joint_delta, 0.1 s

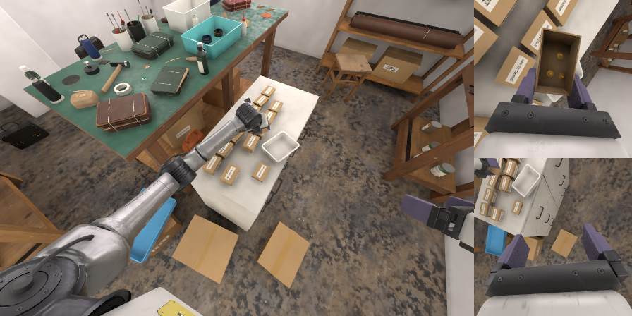R joints 49 70 -29 128 -101 76 27, 470 -311 380, 57 33 -75, 42 -90 -8, 94. L joints 48 14 -35 73 -149 73 57, 711 141 152, 54 -20 -82, 35 -83 43, 54. Torso joints 388. Base. Head 26 60. Camera 220 29 720, 45 22 -87, 43 -90 0

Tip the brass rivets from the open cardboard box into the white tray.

L498495508497493503761497 B500500500
